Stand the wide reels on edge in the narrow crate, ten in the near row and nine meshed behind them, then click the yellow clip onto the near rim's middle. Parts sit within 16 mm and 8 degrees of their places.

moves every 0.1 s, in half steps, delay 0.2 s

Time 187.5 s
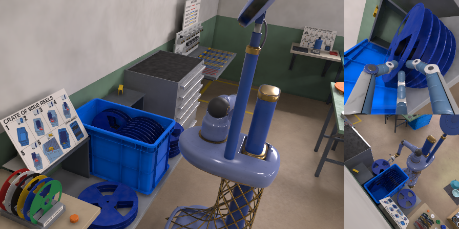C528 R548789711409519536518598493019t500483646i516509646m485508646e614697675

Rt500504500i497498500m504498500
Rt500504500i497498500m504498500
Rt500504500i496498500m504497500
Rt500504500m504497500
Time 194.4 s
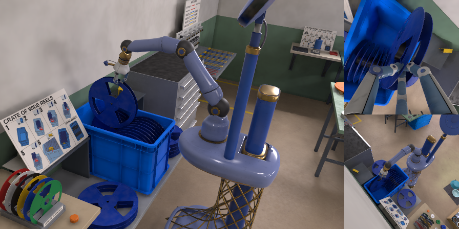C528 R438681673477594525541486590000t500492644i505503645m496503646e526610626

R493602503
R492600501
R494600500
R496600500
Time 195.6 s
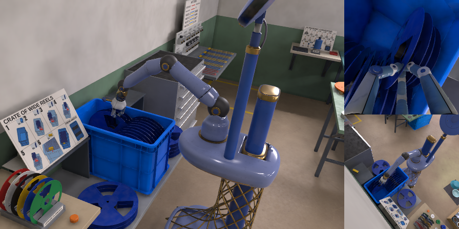C528 R435739676478594527541484590000t500492644i505503645m496503646e509632631

R501516502
R503514501
hold
hold
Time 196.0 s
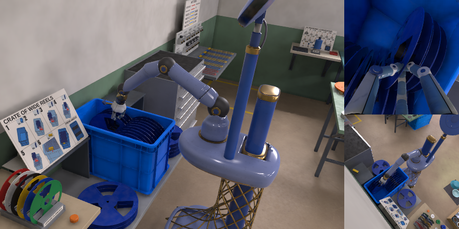C528 R435744677478593528541483589000t500492644i505503646m496503646e507635631

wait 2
R500504500499500498500t500518489i477486481m525485480
Rt500501500i499500500m501500500
Rt500499500i501500500m499500500
R500500500t500498500i501500500m499500500
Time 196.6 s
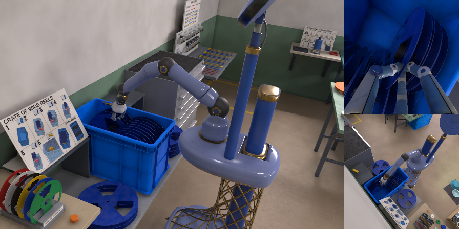C528 R435744677478593528541483589000t500492644i505503646m496503646e506636631

R500492500t500498500i501499499m499499499
R500472500t500498500i501500499m499500499
R507428497496500502500t500490500i508504499m490505499
R519386494489502500500t500484501i513507500m487507500
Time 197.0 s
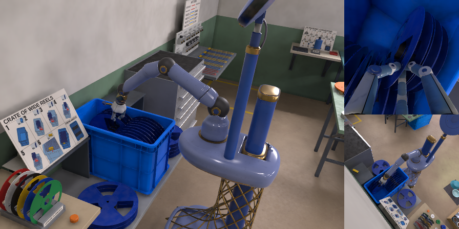C528 R435744677479594528541483589003t500489645i508505647m493505648e506635631

R547374489481506495500t500487501m488506500
R575388482475512491500t500495501i507504501
R598406481470516491500t500502501
R615424489466522492500t500503500
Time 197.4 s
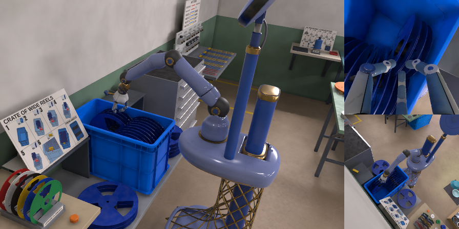C528 R440724675479595522543489590027t500475646i518510646m483510647e516623632

R626448513462526498500e595446532
R633470534462530507500
R637484549464532513500
R637488554468532516500
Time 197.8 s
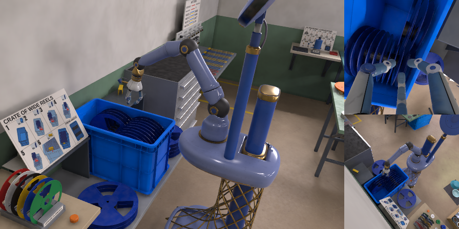C528 R463709673484599503556506583030t500477646i520512647m480512647e534608635

R637490554471532519500
R637490554472534520500
R637492554475536523500
R636498552478536524500
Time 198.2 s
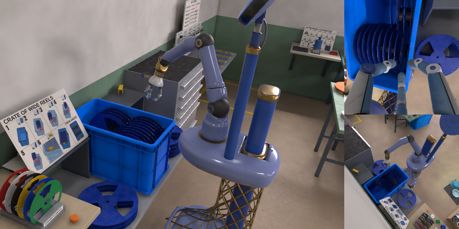C528 R490706683471595486571531564030t500477646i520512647m480512647e554602641

R632520547478536526500
R623548540482536529500
R609580533485536532500
R598602522488534533500e593564578
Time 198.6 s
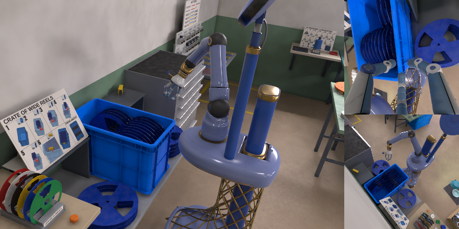C528 R518706693450585481576553537030t500477646i520512647m480512647e570601646

R590612519492534534500e607584581
R587614518497536534500
R587616516499536533500
R584616515499534533500
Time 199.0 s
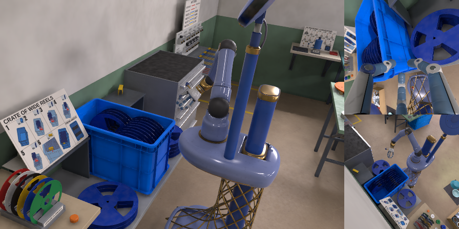C528 R538725699428568489567573513030t500477646i520512647m480512647e588614661

R582616516501534534500
R580620515505534533500
R565626510506532530500
R545634503504526526500
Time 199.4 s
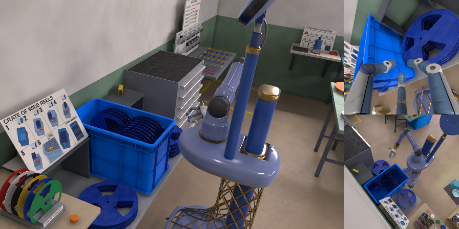C528 R555749703413548509548588498030t500477646i520512647m480512647e613642672

R523640499505522522500
R510640498505520517500
R488618503504516514500
R470590510503512512500
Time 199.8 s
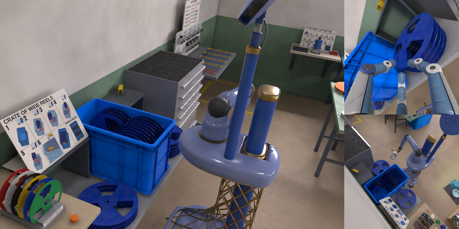C528 R566776705408528527528596493030t500477646i520512647m480512647e628679670

R459554515500508506500
R459526515
R472508511500502500500
hold
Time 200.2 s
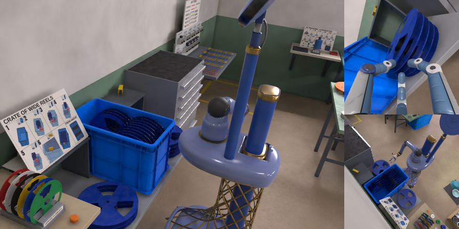C528 R561795707408519536517598493030t500477646i520512647m480512647e624704666

hold
hold
R486500508t500504500i496497500m504497500
R469500515
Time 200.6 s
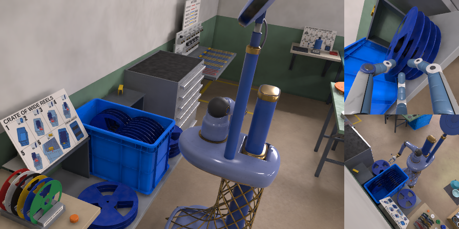C528 R558796708409519536517598493030t500477646i520512647m480512647e622706666

R461500516t500504500i496497500m505497500
R461500516t500504500i495498500m505498500
R467500514t500504500i495498500m505498500
R472500510t500504500i495498500m505497500
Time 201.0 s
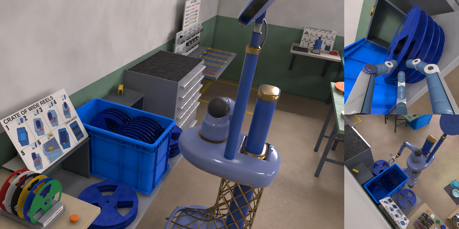C528 R553796710409519536517598493022t500481646i517509647m483509647e620706668

R481500506t500504501i495497500m505497500
R489500505t500504501i495497500m505497500
R494500502t500505500i495497500m505497500
Rt500506500i495497500m505497500
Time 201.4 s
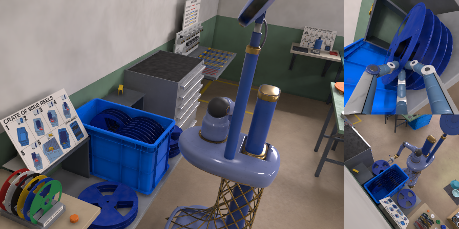C528 R547796713409519536517598493011t500486647i512507647m489507647e617707669

Rt500501499i495497499m505497499
Rt500509495i490494493m510494493
R498496501t500523485i474485477m526484477
R500480500499500498500t500534474i463478459m537478458
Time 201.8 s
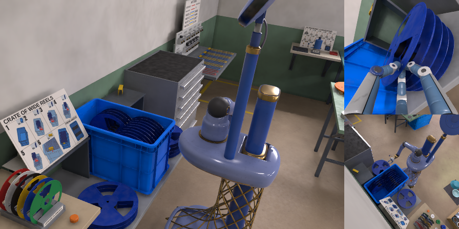C528 R546796713409519536517598493003t500489648i507505648m493505648e617707669

R503460501498498496500t500535471i462477454m539477453e522456506
R503436503498498494500t500534472
R503414507496496491500m538477455
R503390512495490487500t500533473
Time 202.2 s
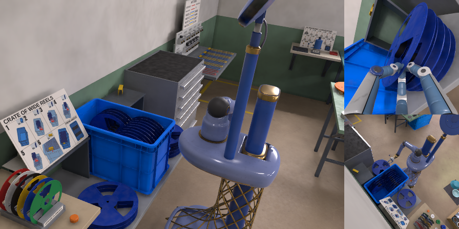C528 R546792713409520536519598493000t500492645i505504645m495504646e619703670

R503370518494484485500i462477456
R502362525494480481500
R500362530495476478500
R495362535495474478500
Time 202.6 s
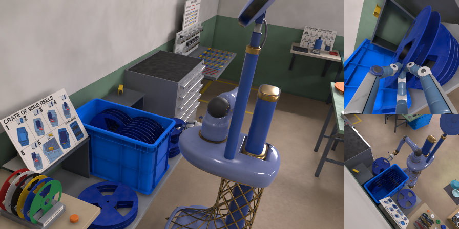C528 R547771715410530530528595490000t500492645i505504645m495504645e622676674

R492360534495472478500
R488360533495472478500
R485360532497474477500
R483362531500474478500
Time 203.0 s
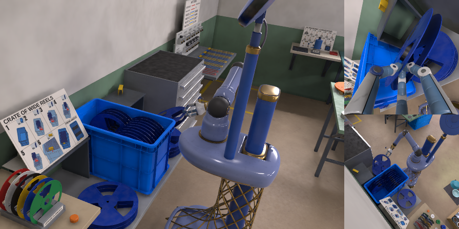C528 R547743721413547514546588493000t500492645i504504645m495504646e609643674

R480362530500472478500
R477362527501472476500
R473362524503472475500
R465362519505470474500
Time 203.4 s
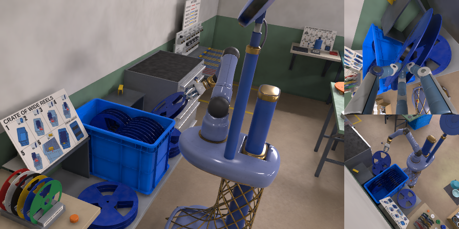C528 R544715727421562498562579502000t500492645i504504645m495504645e592622668

R459366515507468475500
R447378507509466475500
R437390500513464473500
R432402492515464474500
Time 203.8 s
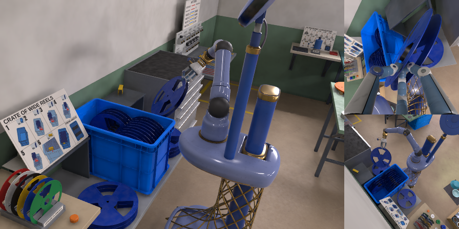C528 R538688731437576485574564519000t500492645i504504645m495504645e580614663

R430408483519466477500
R428414473521466478500
R425418464524466479500
R415428451525466481500
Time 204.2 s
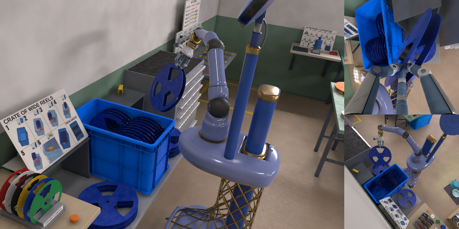C528 R525667729458589482577546544000t500492645i504504645m495504645e568613661

R406438439524466486500
R397450428526470489500
R394458421526472494500
R395466414526474496500
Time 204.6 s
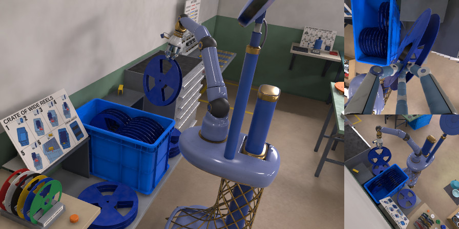C528 R508652720475596490568525569000t500492645i504504645m495504645e557609654

R399470412524476496500e479474439
R403478406523480497500e483478442
R406484403520484501500e485480443
R411492396516486502500
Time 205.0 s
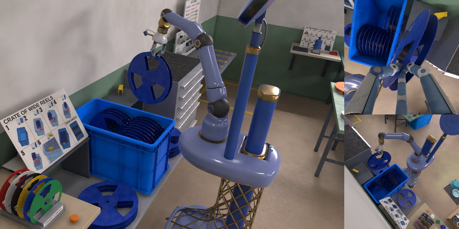C528 R486646703480598504554508584000t500492645i504504645m495503645e550603640

R415498394514490503500
R422502400512492504500
R430504410510494502500
R442506422508494503500
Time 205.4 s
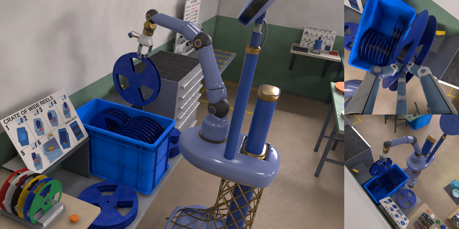C528 R467644682479597514545497589000t500492645i504504645m495503645e546599629

R448510433508496503500
R459512443506496504500
R466514455505496502500
R476512469
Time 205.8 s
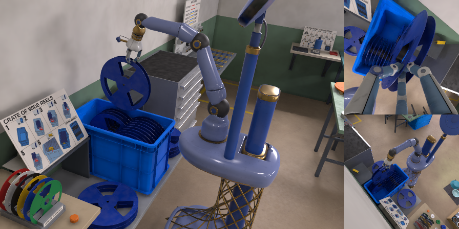C528 R454646666477595520542491590000t500492645i504504645m495503645e543599623

R483510479
R492504486501500502500
hold
hold
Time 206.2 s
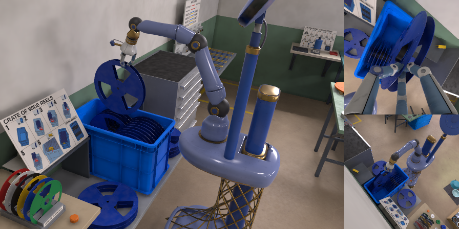C528 R448649658476595522540489591000t500492645i504504645m495503645e540599620

R501498502
hold
hold
R496510506
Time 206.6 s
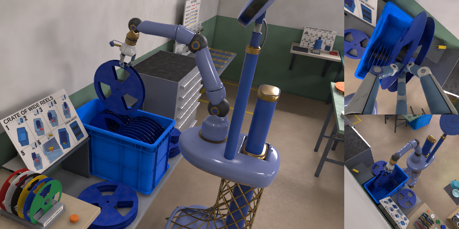C528 R448649658476595522540489591000t500492645i504504645m495503645e540599620

R490524513501498502500
R481540521498496501500
R475552523496496502500
R468568528497496503500
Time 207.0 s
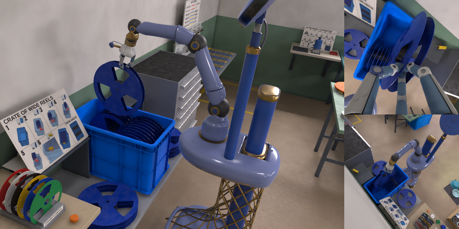C528 R447652659475594522540489591000t500492645i504504645m495503645e539600621

R465582530497496503500
R465590525
R467592520e468532528
R473596513
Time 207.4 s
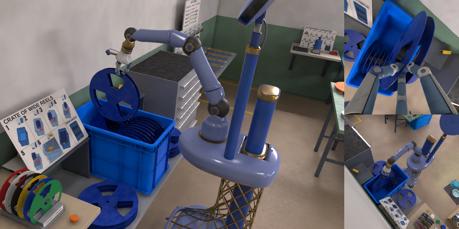C528 R440666664474595518537492593000t500492645i504504645m495503645e533605626

R480598508
R484600504
R490600502
R493602503
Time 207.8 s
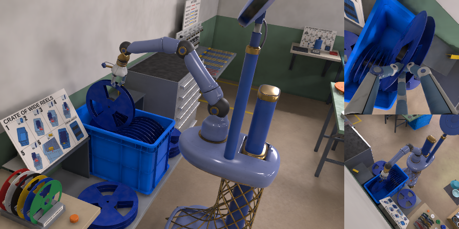C528 R434686668474595518537493593000t500492645i504504645m495503645e526612631

R493602503
R494602502
R496602502
R498602501
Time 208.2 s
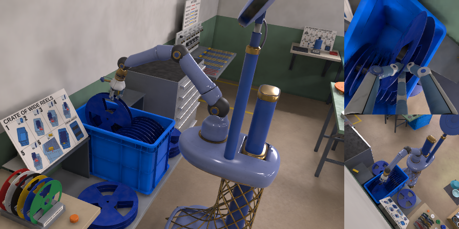C528 R432708668474595518537493593000t500492645i504504645m495503645e520619633

R498598501
R501580502
R505560507503500501500e485530511
R506542508504500500500
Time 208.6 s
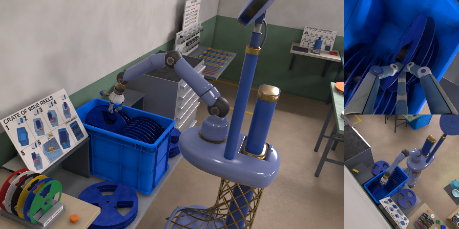C528 R431730669474595518537493593000t500492645i504504645m495503645e513628635

R505534507504500500500
R502526504504500500500
R501522502
R501516502
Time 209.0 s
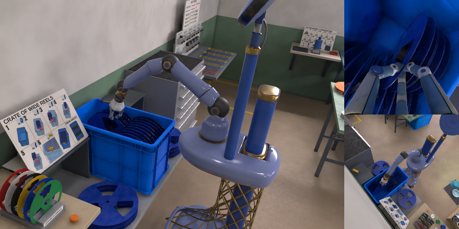C528 R432740670474595520537491593000t500492645i504504645m495503645e510633636

R501514502
hold
hold
hold
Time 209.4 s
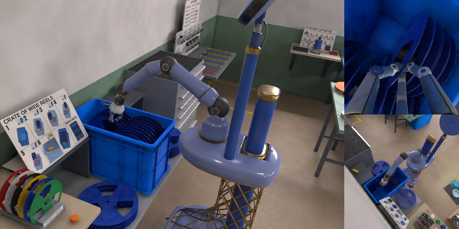C528 R432744671474594521537490593000t500492645i504504645m495503645e509636636

hold
R503508501t500526481i469481469m532481468
R503510501t500510495i488493492m513492492
R502508499499500498500t500499500i500500501m500500501
R500506500t500499500i501500500m499500500
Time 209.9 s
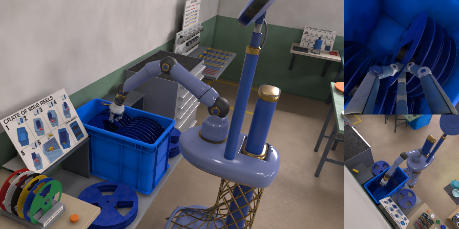C528 R432744671474594521537490593000t500492645i504504645m495503645e509636636

R501496502t500498499i501500499m499500499
R503474501t500498500i501500499m499500499
R506426500498500501500t500495499i505503499m495503499
R512384497493502499500t500487500i511506500m489506500
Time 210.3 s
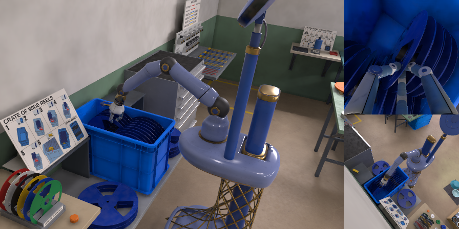C528 R432744671475595520536490593003t500489646i507505646m493505647e509636636

R532368493487506495500t500488501i511506501m489506501
R554370489482508492500t500493501i509504501m491504501
R571378484478510489500t500499501e574428506
R584386485476514488500m498501500
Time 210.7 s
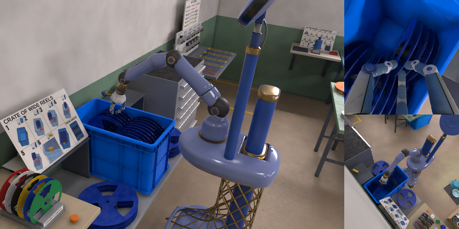C528 R435724670476596517538494592022t500478645i515510646m485509646e517624636

R599404498472518490500
R613422512469522493500
R625450535466526501500
R629474550466530507500
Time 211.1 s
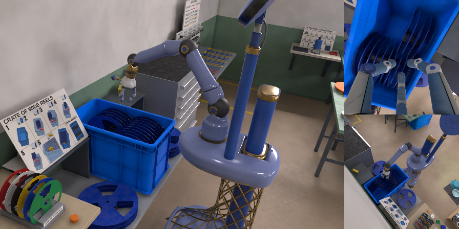C528 R452701668482598503547506588029t500477646i520511646m480511647e533609636

R633488560469532513500
R633490560469532515500
R635490559472534516500
R636492561473534518500
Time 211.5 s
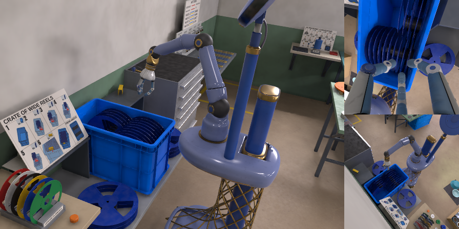C528 R475694675478597488561524575029t500477646i520511646m480511647e552601638

R635494559475534519500
R632502558478534520500
R625530550481534523500e563512532
R613564542484534524500e566524549
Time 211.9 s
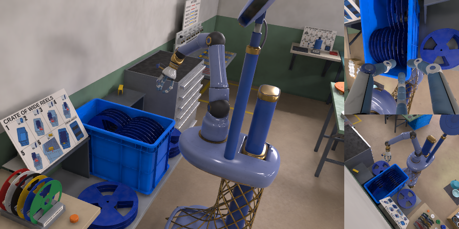C528 R506692688458588477573548549029t500477646i520511646m480512647e566599640

R595594530487532525500
R582614520489530526500
R573624515493530525500
R571626514495530524500
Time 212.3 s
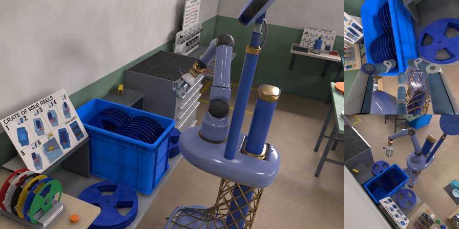C528 R529703697438576479572565524029t500477646i520511646m480512647e580603649

R571624514497530525500
R571624514498530527500e608616557
R571626514500530526500e613632542
R568626513502530525500e607644527
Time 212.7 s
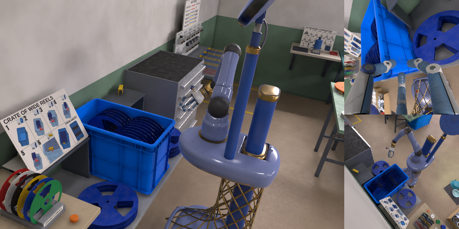C528 R543729700422561490561579507029t500477646i520511646m480512647e597621665

R566624512504530524500e598654511
R564628513504530524500e587662496
R553632508505528524500
R538638504505524522500
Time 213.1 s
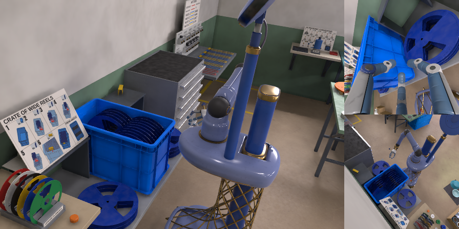C528 R557755704411545508544589495029t500477646i520511646m480512647e619650672

R523640499506522519500
R510640498507522517500
R489618505505518513500
R470588510505514511500
